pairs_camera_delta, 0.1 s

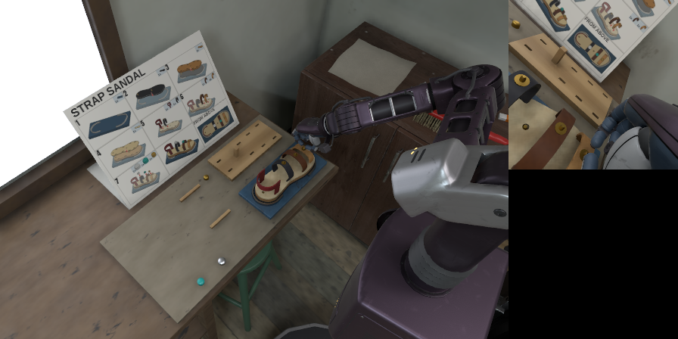R 137 -61 1129, -3 58 81, -74 -55 37, 1, tips 15 29 88, 16 48 89, 5 37 61, -9 34 54, -18 33 49. Base. Camera 960, 3 -58 -81

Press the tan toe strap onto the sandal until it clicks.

position x=+0 y=+3 z=+4 grip=+9 thumb thumb_x=+0 thumb_y=-6 thumb_z=+3 index index_x=-1 index_y=+8 index_z=+3 middle middle_x=+0 middle_y=+0 middle_z=+2 ring ring_x=+0 ring_y=+1 ring_z=+1 little little_x=+0 little_y=+0 little_z=+2 | base forward=+0 left=+0 turn_left=+0.0
